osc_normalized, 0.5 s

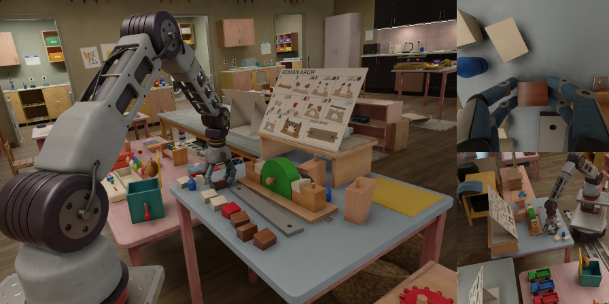R 890 -222 21, 7 5 -100, 49 -87 -1, 45, tips 18 -31 146, 18 30 146, -18 31 146, -18 -31 147. Base. Camera -126 -319 472, 95 5 -31, 2 -100 -9

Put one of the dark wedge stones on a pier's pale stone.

[-0.007, -0.001, 0.136, 0.000, 0.000, 0.000, 0.56, 0.000, 0.072, -0.024, 0.000, -0.100, -0.037, 0.000, -0.099, -0.037, 0.000, 0.103, -0.034, 0.000, 0.000, 0.000]
